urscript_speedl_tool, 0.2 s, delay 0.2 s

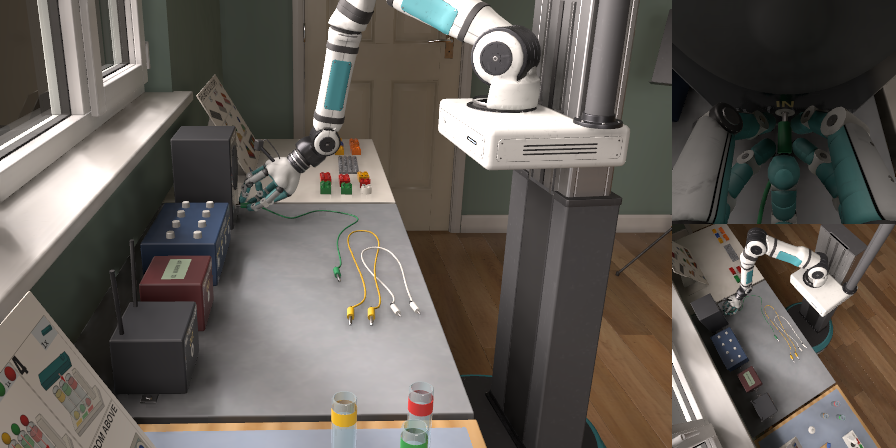R -212 568 1699, -75 66 -4, 50 61 62, 26, tips 0 -26 147, 23 -8 147, 10 13 146, 12 -17 93, -16 -5 147. Base. Camera 1357, 0 35 94, 100 -1 0

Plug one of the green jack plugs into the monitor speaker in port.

speedl(in_tool([-0.008, 0.013, -0.006, 0.00, 0.00, 0.00]), a=5)
rq_move(212)
set_thumb([0.000, 0.000, 0.000])
set_index([0.000, 0.000, 0.000])
set_middle([0.000, 0.000, 0.000])
set_ring([0.000, 0.000, 0.000])
set_little([0.000, 0.000, 0.000])
set_base([0.000, 0.000, 0.00])
